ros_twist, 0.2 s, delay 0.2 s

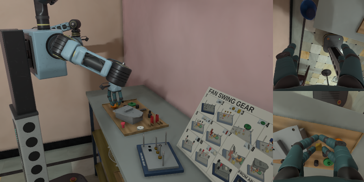R 362 -152 74, 0 0 -100, 1 100 0, 0, tips 19 -5 131, 19 8 131, -19 16 131, -19 -15 131. L 342 336 297, 0 0 -100, 0 -100 0, 112, tips 19 66 131, 19 -66 131, -19 -66 131, -19 66 131. Base. Camera -240 -1246 555, 54 78 -31, 82 -57 -1

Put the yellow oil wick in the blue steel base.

right_twist: {linear: {x: -0.059, y: -0.229, z: 0.048}, angular: {x: 0.00, y: 0.03, z: -0.23}}
right_gripper: {position: 0.000}
right_thumb: {thumb_x: 0.000, thumb_y: 0.000, thumb_z: 0.000}
right_index: {index_x: 0.000, index_y: 0.005, index_z: 0.001}
right_middle: {middle_x: 0.000, middle_y: 0.000, middle_z: 0.000}
right_ring: {ring_x: 0.000, ring_y: 0.000, ring_z: 0.000}
left_twist: {linear: {x: -0.001, y: -0.003, z: 0.001}, angular: {x: 0.00, y: 0.00, z: 0.00}}
left_gripper: {position: 0.112}
left_thumb: {thumb_x: 0.000, thumb_y: 0.000, thumb_z: 0.000}
left_index: {index_x: 0.000, index_y: 0.000, index_z: 0.000}
left_middle: {middle_x: 0.000, middle_y: 0.000, middle_z: 0.000}
left_ring: {ring_x: 0.000, ring_y: 0.000, ring_z: 0.000}
cmd_vel: {linear: {x: 0.000, y: 0.000}, angular: {z: 0.00}}
